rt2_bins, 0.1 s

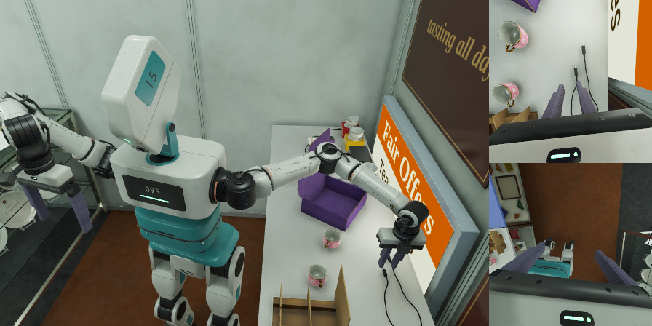R 353 -119 439, 0 0 -100, 0 -100 0, 128. L -70 710 99, -11 -7 -99, -30 95 -3, 32. Base. Camera 772 534 1030, -77 -29 -57, -34 94 -3

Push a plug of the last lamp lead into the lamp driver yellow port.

0 128 128 128 128 128 128 0 121 129 116 129 128 128 191 128 128 128
